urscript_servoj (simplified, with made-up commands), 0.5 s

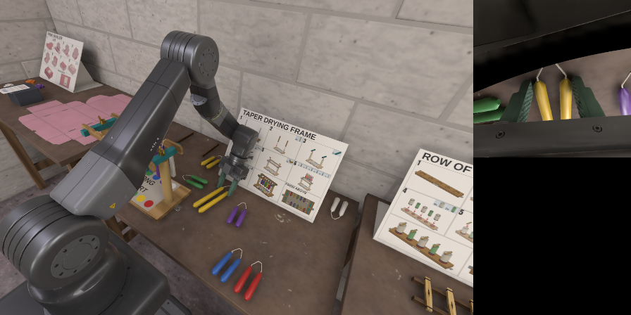R joints -3 65 70 6 69 11, 552 -17 15, -42 8 -91, -20 -98 0, 48. Torso joints 448. Base. Camera 35 -351 649, 69 39 -61, 54 -83 8
servoj([-0.0515, 1.1354, 1.2278, 0.1088, 1.2052, 0.1903])
rq_move(143)
set_torso([0.448])
set_base([0.000, 0.000, 0.0000])

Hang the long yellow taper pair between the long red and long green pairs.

servoj([-0.0593, 1.0522, 1.3264, 0.0935, 1.0657, 0.2000])
rq_move(152)
